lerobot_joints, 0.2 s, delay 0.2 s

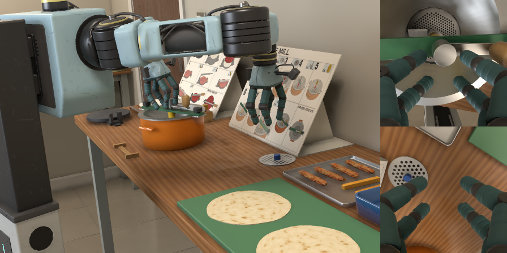R joints 98 67 -101 111 -88 85 30, 446 -288 147, 0 0 -100, -97 -24 0, 36, tips 19 -26 131, 19 26 131, -19 26 131, -19 -26 131. L joints 103 51 -109 120 -90 67 -14, 431 131 135, 12 -17 -98, 13 -97 18, 36, tips 18 26 131, 19 -27 131, -19 -21 131, -19 21 132. Torso joints 769. Base. Camera -517 -1231 490, 59 77 -25, 78 -62 -8
{"right_j1.pos": 98.3, "right_j2.pos": 66.6, "right_j3.pos": -101.1, "right_j4.pos": 110.7, "right_j5.pos": -88.3, "right_j6.pos": 85.4, "right_j7.pos": 30.0, "right_grip.pos": 32, "right_thumb_x.pos": 18.5, "right_thumb_y.pos": -25.9, "right_thumb_z.pos": 131.2, "right_index_x.pos": 18.6, "right_index_y.pos": 26.4, "right_index_z.pos": 130.8, "right_middle_x.pos": -18.6, "right_middle_y.pos": 25.8, "right_middle_z.pos": 130.8, "right_ring_x.pos": -18.6, "right_ring_y.pos": -25.7, "right_ring_z.pos": 131.1, "left_j1.pos": 102.8, "left_j2.pos": 51.2, "left_j3.pos": -108.7, "left_j4.pos": 120.0, "left_j5.pos": -90.1, "left_j6.pos": 66.9, "left_j7.pos": -13.8, "left_grip.pos": 32, "left_thumb_x.pos": 18.3, "left_thumb_y.pos": 25.8, "left_thumb_z.pos": 130.8, "left_index_x.pos": 18.6, "left_index_y.pos": -26.7, "left_index_z.pos": 130.9, "left_middle_x.pos": -18.6, "left_middle_y.pos": -20.6, "left_middle_z.pos": 131.4, "left_ring_x.pos": -18.6, "left_ring_y.pos": 20.8, "left_ring_z.pos": 131.8, "t1.pos": 768.9, "forward.pos": 0.0, "left.pos": 0.0, "turn_left.pos": 0.0}

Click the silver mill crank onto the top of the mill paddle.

{"right_j1.pos": 98.3, "right_j2.pos": 66.6, "right_j3.pos": -101.1, "right_j4.pos": 110.7, "right_j5.pos": -88.3, "right_j6.pos": 85.4, "right_j7.pos": 30.0, "right_grip.pos": 32, "right_thumb_x.pos": 18.7, "right_thumb_y.pos": -26.1, "right_thumb_z.pos": 131.2, "right_index_x.pos": 18.6, "right_index_y.pos": 26.7, "right_index_z.pos": 131.0, "right_middle_x.pos": -18.6, "right_middle_y.pos": 25.8, "right_middle_z.pos": 130.8, "right_ring_x.pos": -18.6, "right_ring_y.pos": -26.1, "right_ring_z.pos": 131.1, "left_j1.pos": 103.2, "left_j2.pos": 48.7, "left_j3.pos": -108.6, "left_j4.pos": 117.7, "left_j5.pos": -88.4, "left_j6.pos": 69.5, "left_j7.pos": -14.8, "left_grip.pos": 29, "left_thumb_x.pos": 18.3, "left_thumb_y.pos": 23.9, "left_thumb_z.pos": 131.2, "left_index_x.pos": 18.6, "left_index_y.pos": -24.4, "left_index_z.pos": 131.1, "left_middle_x.pos": -18.6, "left_middle_y.pos": -23.5, "left_middle_z.pos": 131.3, "left_ring_x.pos": -18.6, "left_ring_y.pos": 24.3, "left_ring_z.pos": 131.6, "t1.pos": 768.9, "forward.pos": -0.1, "left.pos": -0.2, "turn_left.pos": 0.0}
